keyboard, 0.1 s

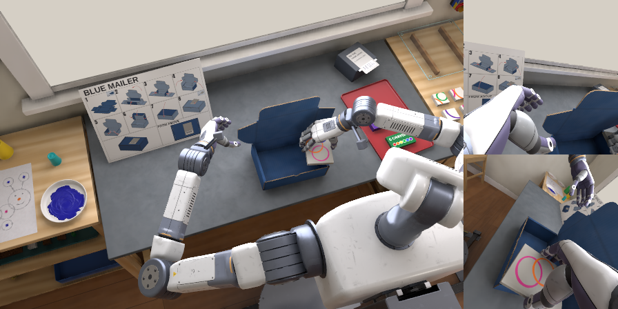R 294 1221 651, 0 100 0, -100 0 -6, 85, tips 15 -2 125, 21 98 126, 4 97 126, -12 97 122, -28 96 107. L -5 1121 650, 70 64 30, 39 0 -92, 67, tips 15 -6 124, 21 -88 125, 4 -88 125, -12 -88 121, -27 -90 109. Base. Camera 1349, 0 89 46, 100 0 0

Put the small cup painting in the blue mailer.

R> a21 f3 s3 q3 x15 L> x1
